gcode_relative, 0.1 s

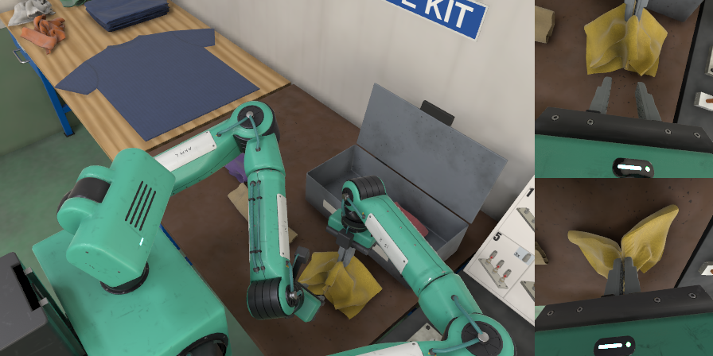R 510 -103 94, -18 -4 -98, 21 -98 0, 3. L 381 -125 104, 63 11 -77, 16 -99 -1, 36. Base. Camera -7 -480 1012, 43 55 -71, 78 -63 -2

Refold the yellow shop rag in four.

T1 G91 G1 X0.0 Y0.0 Z0.5 A0.0 B0.0 C0.0 S5.9
T2 G91 G1 X-0.9 Y-0.2 Z0.6
